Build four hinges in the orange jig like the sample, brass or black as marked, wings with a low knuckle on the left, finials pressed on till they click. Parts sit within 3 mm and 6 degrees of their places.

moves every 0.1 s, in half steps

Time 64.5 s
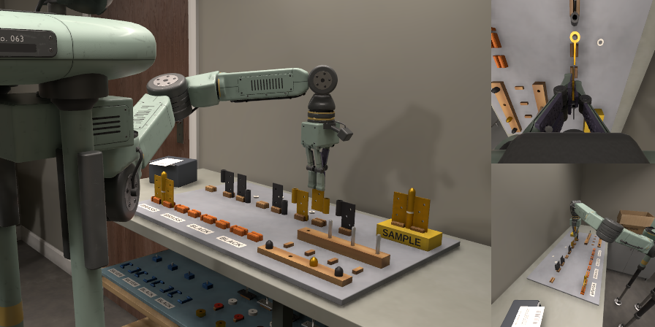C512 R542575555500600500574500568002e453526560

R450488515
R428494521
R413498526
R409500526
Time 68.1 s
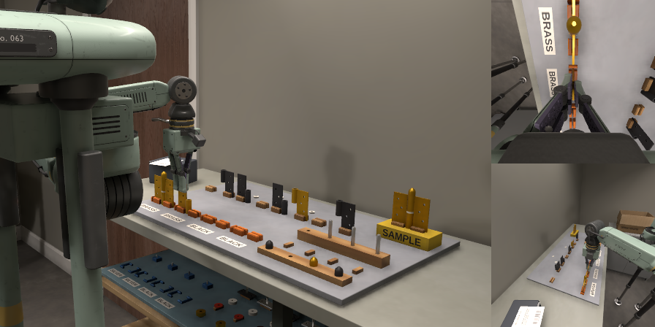C512 R458584578500600500574500568002e376540545

R500500498500500500512
R500500500
R500500500
hold
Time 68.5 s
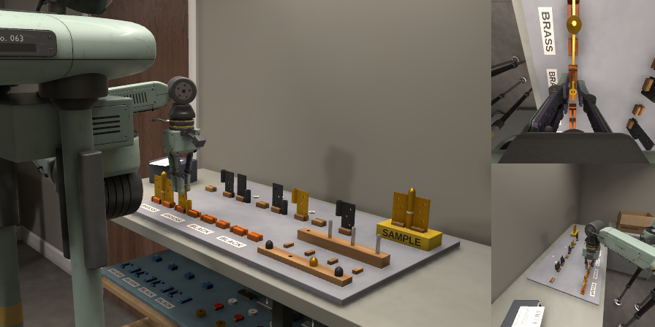C512 R458584578500600500574500568018e376540545

hold
hold
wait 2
R500486500
R500472500500500500503
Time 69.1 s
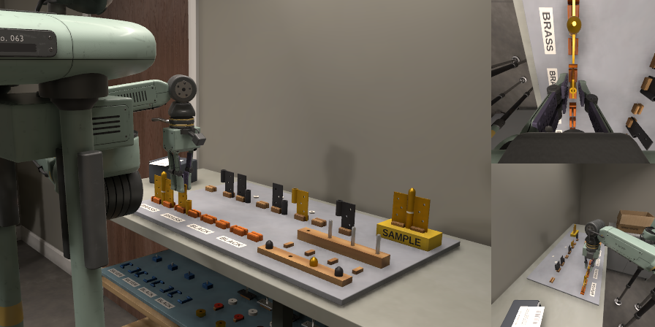C512 R458582578500600500574500568018e376539545

R500464500
R502464500
R510472492
R522480482
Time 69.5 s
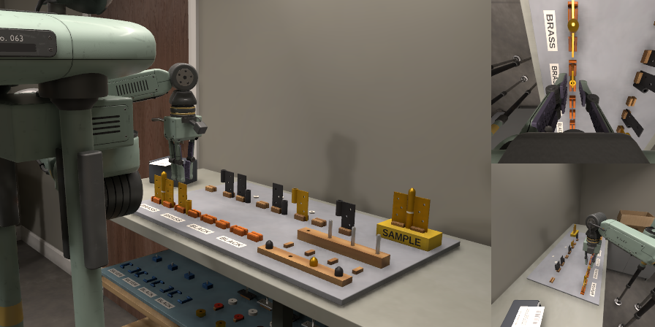C512 R460576577500600500574500568021e377536545

R545488469
R565492455
R577496446
R581498442
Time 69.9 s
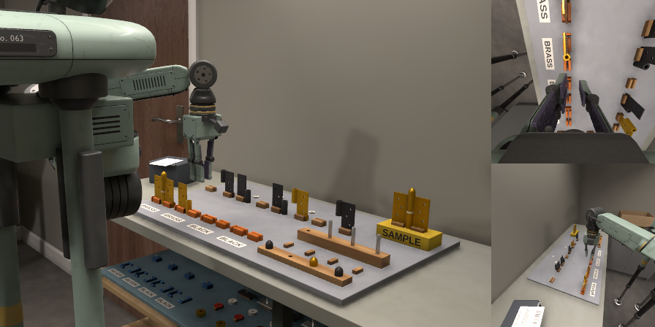C512 R475574566500600500574500568021e386531550

R581500442
R579500442
R581500442
R583502440e583500534
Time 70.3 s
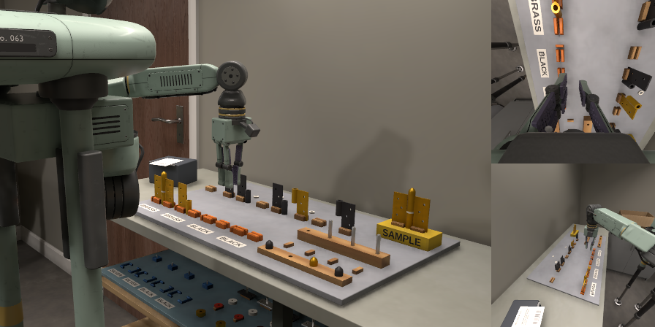C512 R493574554499600500574500568021e401525555

R583502442e587506532
R583502442e588494520
R581502442e594504520
R581502442e598516520
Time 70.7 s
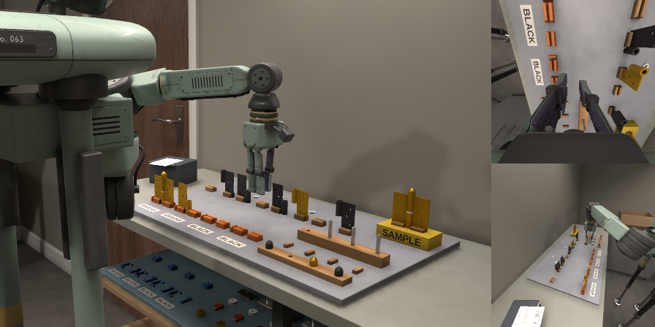C512 R511574541500600500574500568021e421526561

R583504442e596506510
R581506442
R581506442
R581506442e596508490
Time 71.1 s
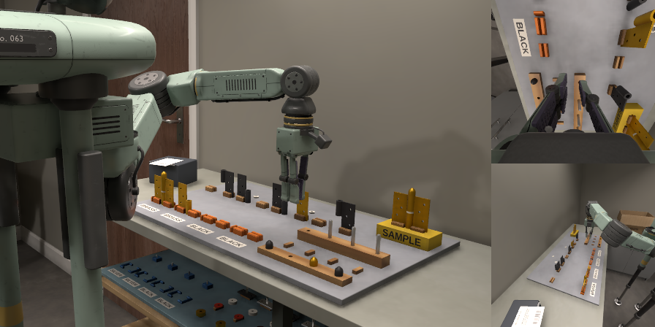C512 R529576528499600500574500568021e443525561

R579508444e598526492
R571514449e586520486
R551520465e554510487
R530524479
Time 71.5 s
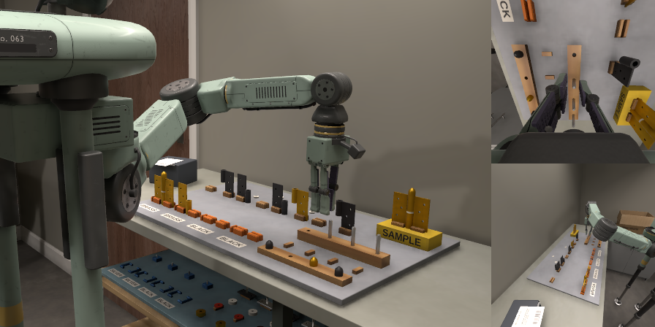C512 R543579518499600500574500568021e462529559

R514536490
R504544498
R500538500
R498526500
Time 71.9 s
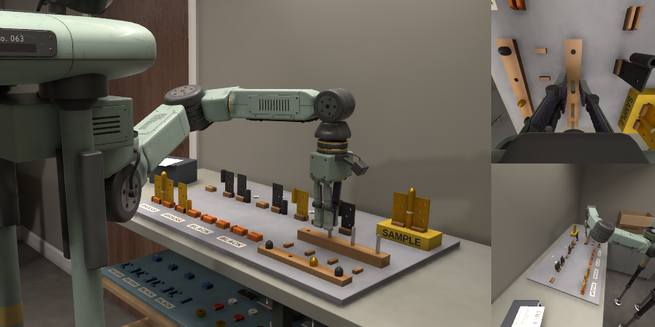C512 R544587517500600500574500568021e464533559

hold
R500504502
hold
R500500500
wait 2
R500500500500500500479
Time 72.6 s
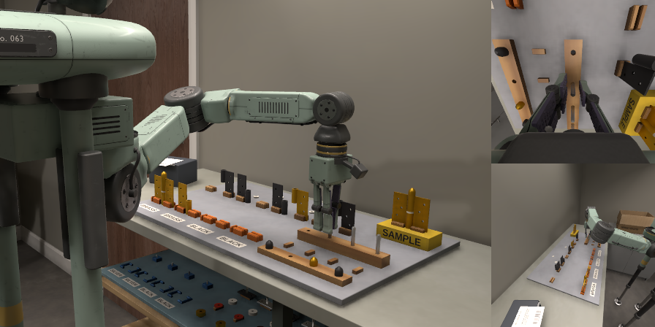C512 R544588518500600500574500568021e464533559

hold
hold
hold
hold
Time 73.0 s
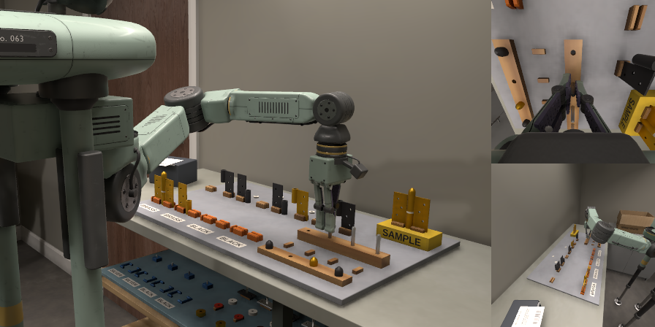C512 R544588518500600500574500568007e464533559

hold
hold
hold
R500490500
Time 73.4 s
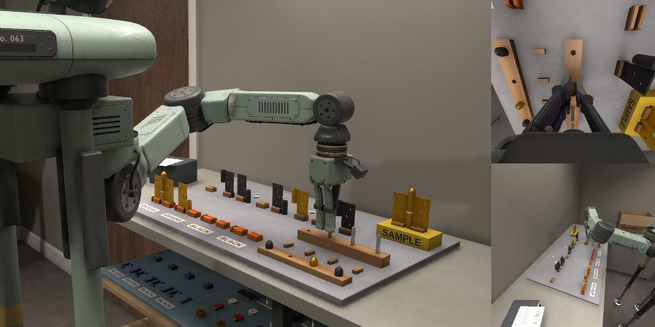C512 R544588518500600500574500568006e464533559

R500472500
R500456500
R500450500
R494456504
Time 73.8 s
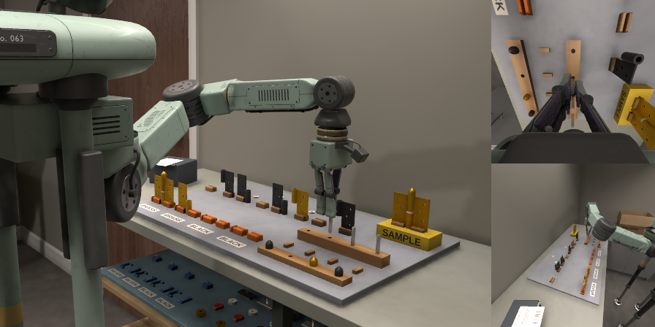C512 R544579518500600500574500568006e463530558

R486468510
R468478523
R447486537
R431492549
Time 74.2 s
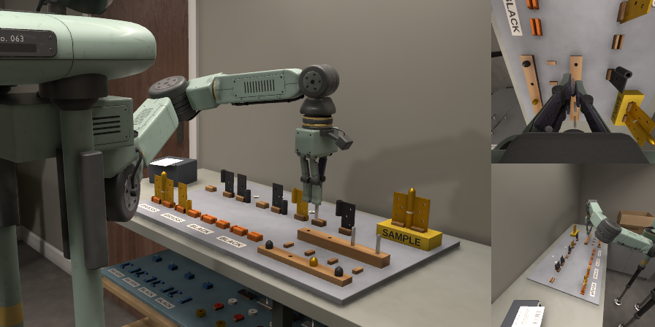C512 R535575524501600500574499568006e455528560

R425496553
R421498554
R421500556
R421500556
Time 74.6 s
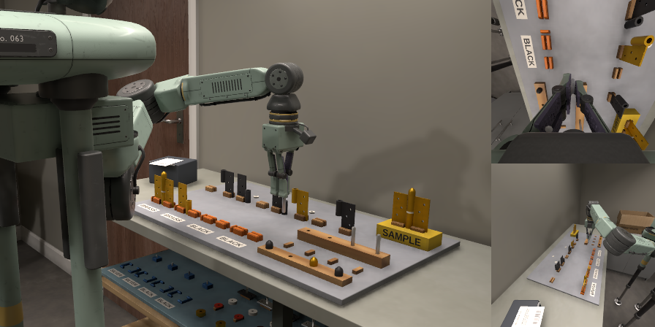C512 R517574536501600500574499568006e436531564

R421500556
R423502554
R423504554
R419502556e406496478
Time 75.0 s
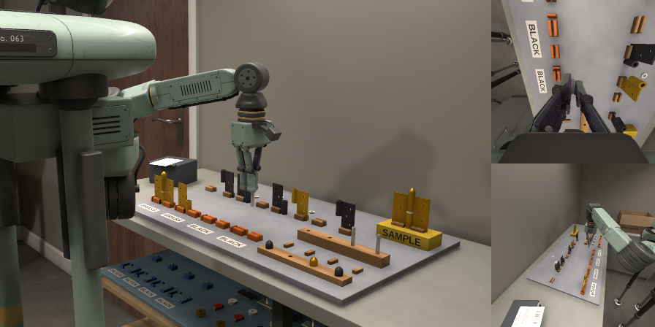C512 R500575548501600500574499568006e416535564

R421502556e409490472
R421502556e415502472
R421504556e419492462
R421504556e423492460
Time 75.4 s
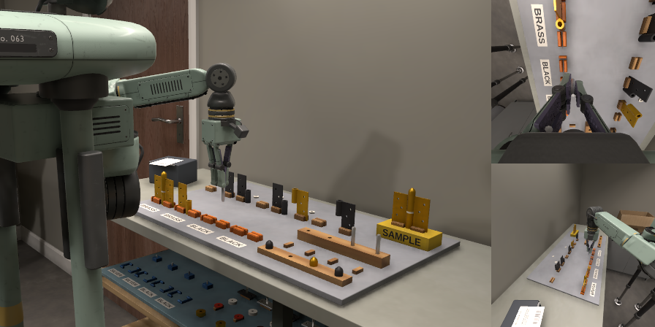C512 R482575560500600500574500568006e396534557

R423502554e433510467
R423504554e437504463
R427504553e445486457
R441502541e459492467
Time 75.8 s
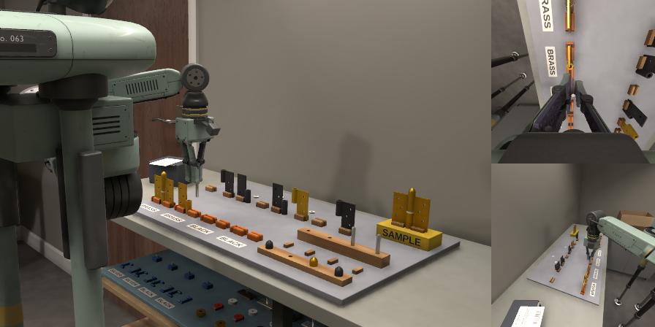C512 R466576572500600500574500568006e382534548

R461506527e474506483
R482508516
R492510506
R498508500
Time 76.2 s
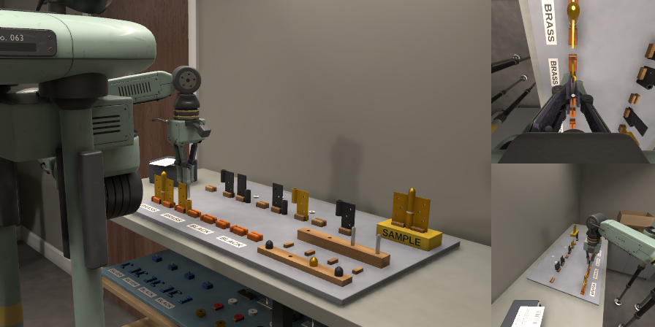C512 R462578574500600500574500568006e378535546

hold
hold
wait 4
R502502500
R502504498
